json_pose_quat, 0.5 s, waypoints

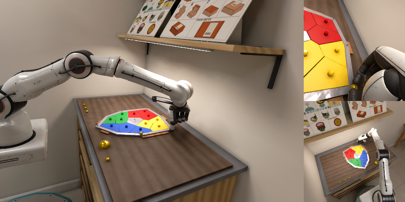R 783 -179 25, 3 3 -100, 62 78 4, 2, tips 24 48 154, 26 82 157, 9 62 99, -14 58 88, -30 56 80. Base. Camera 254 -886 482, 46 83 -33, 89 -45 9
{"arm": {"position": [0.783, -0.179, 0.025], "rotation": [0.008, 0.330, 0.944, 0.019], "gripper": 0.002, "thumb": [0.024, 0.048, 0.154], "index": [0.026, 0.082, 0.157], "middle": [0.009, 0.062, 0.099], "ring": [-0.014, 0.058, 0.088], "little": [-0.030, 0.056, 0.080]}, "base": [0.000, 0.000, 0.000]}

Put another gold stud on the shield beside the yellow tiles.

{"arm": {"position": [0.784, -0.179, 0.036], "rotation": [0.010, 0.329, 0.944, 0.015], "gripper": 0.007, "thumb": [0.024, 0.046, 0.155], "index": [0.025, 0.085, 0.157], "middle": [0.009, 0.062, 0.100], "ring": [-0.014, 0.058, 0.089], "little": [-0.029, 0.056, 0.080]}}
